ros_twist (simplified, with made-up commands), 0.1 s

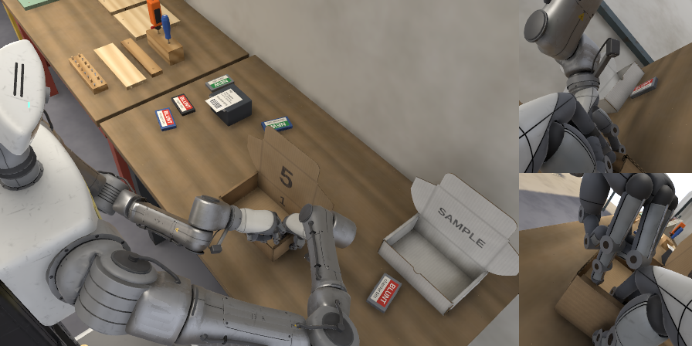R 571 -140 29, -1 7 -100, -12 99 7, 5, tips 17 43 133, 25 64 136, 6 64 135, -11 64 131. L 518 -129 88, 38 -15 -91, -73 56 -39, 0, tips 22 -47 87, 18 -53 135, 7 -47 80, -11 -43 71. Base. Camera 61 -603 1176, 41 49 -77, 79 -61 3

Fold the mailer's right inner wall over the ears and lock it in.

right_twist: {linear: {x: 0.000, y: 0.000, z: 0.000}, angular: {x: 0.00, y: 0.00, z: 0.00}}
right_gripper: {position: 0.000}
right_thumb: {thumb_x: 0.000, thumb_y: 0.000, thumb_z: 0.000}
right_index: {index_x: 0.000, index_y: 0.000, index_z: 0.000}
right_middle: {middle_x: 0.000, middle_y: 0.000, middle_z: 0.000}
right_ring: {ring_x: 0.000, ring_y: 0.000, ring_z: 0.000}
left_twist: {linear: {x: -0.003, y: 0.012, z: -0.024}, angular: {x: 0.00, y: 0.00, z: 0.00}}
left_gripper: {position: 0.000}
left_thumb: {thumb_x: 0.000, thumb_y: 0.000, thumb_z: 0.000}
left_index: {index_x: -0.004, index_y: 0.016, index_z: -0.001}
left_middle: {middle_x: 0.000, middle_y: 0.000, middle_z: 0.000}
left_ring: {ring_x: 0.000, ring_y: 0.000, ring_z: 0.000}
cmd_vel: {linear: {x: 0.000, y: 0.000}, angular: {z: 0.00}}
